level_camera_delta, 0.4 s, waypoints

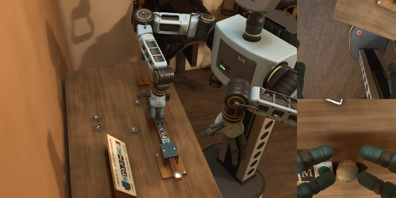R 2 1002 931, -20 98 -3, -18 -1 98, 26, tips 19 -21 109, 19 21 109, -19 21 109, -19 -21 109. L 232 802 613, 0 100 0, -54 0 84, 112, tips 19 66 131, 19 -66 131, -19 -66 131, -19 66 131. Base. Camera 1071, -1 70 72, 100 1 0

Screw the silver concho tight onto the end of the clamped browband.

R514500484499383500500t500500500i500500500m500500500r500501500 L500500500500500500500 B500500500
